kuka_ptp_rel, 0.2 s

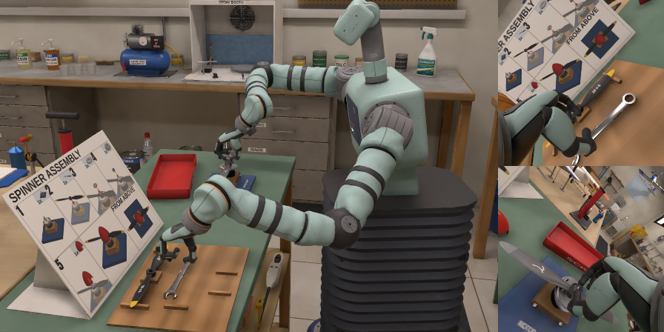R joints 95 44 -79 117 94 -117 148, 496 -68 87, 0 0 -100, 96 -28 0, 4, tips 15 26 91, 15 50 92, 5 36 62. L joints 37 50 11 79 82 -94 13, 588 465 48, 1 0 -100, -98 19 -1, 14, tips 14 -20 91, 14 -58 91, 5 -37 62. Torso joints 200. Base. Camera 416 1499 683, 1 -93 -36, -100 0 -1

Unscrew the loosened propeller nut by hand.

R: PTP_REL {A1 -1.09, A2 0.69, A3 1.01, A4 0.70, A5 -1.83, A6 1.46, A7 -3.60}
R: GRIP(5.6)
R: SET_thumb({thumb_x -0.1, thumb_y -0.7, thumb_z -0.4})
R: SET_index({index_x 0.1, index_y -1.4, index_z 0.1})
L: PTP_REL {A1 -0.03, A2 0.02, A3 -0.01, A4 0.13, A5 0.01, A6 -0.04, A7 0.11}
L: GRIP(14.9)
